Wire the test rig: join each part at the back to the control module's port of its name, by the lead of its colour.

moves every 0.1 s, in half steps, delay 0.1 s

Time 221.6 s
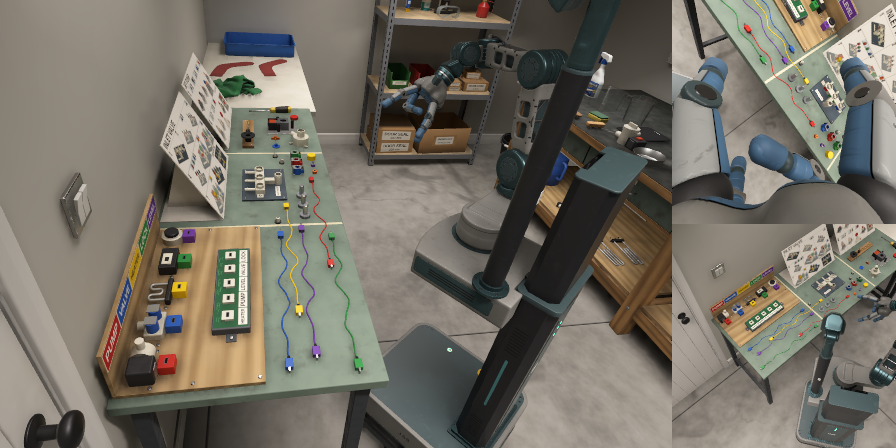C537 R561629562438573471460503592051t500407658i593500658m500476599r407500658e641575532

B560500500
B562500500
B562500500
B559500499
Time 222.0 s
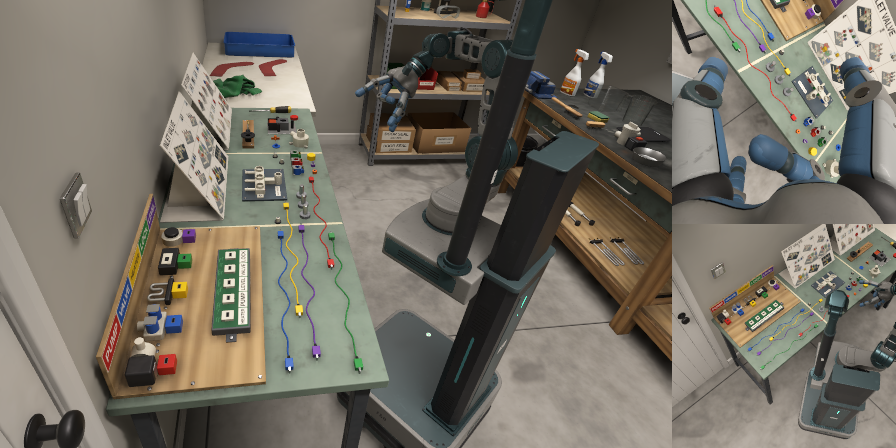C537 R539629583438573471460503592051t500407658i593500658m500476599r407500658e617575555

B553500499
B545500500
B536500500
B524500500
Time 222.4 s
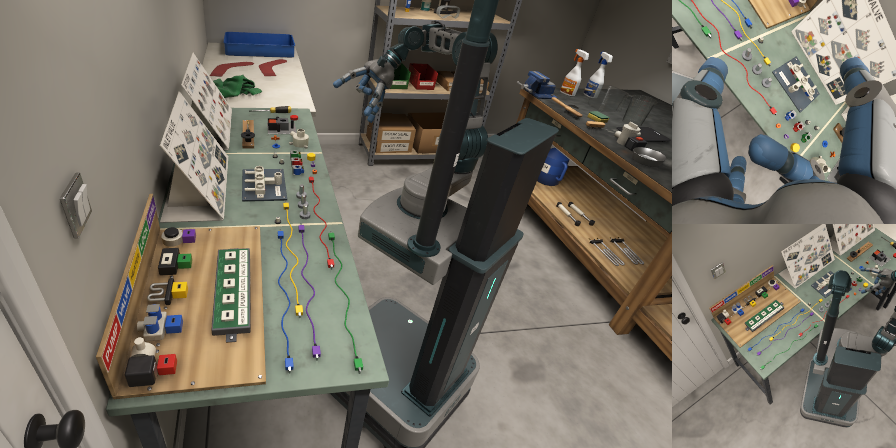C537 R524629598438573471460503592051t500407658i593500658m500476599r407500658e603575570

B512500500
B503500504
B501500512
B502500525
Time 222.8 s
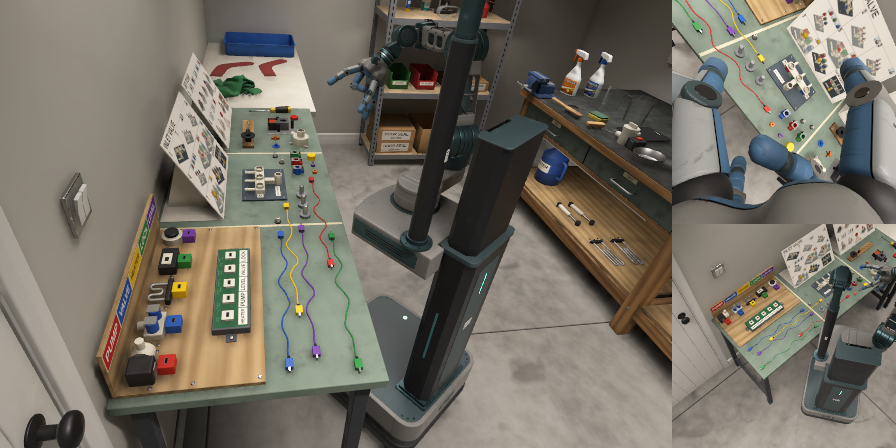C537 R521628599439573470459503591051t500407658i593500658m500476599r407500658e600575572

R497500500 B504500537
R497500497 B506500547
B507500555
B508500563
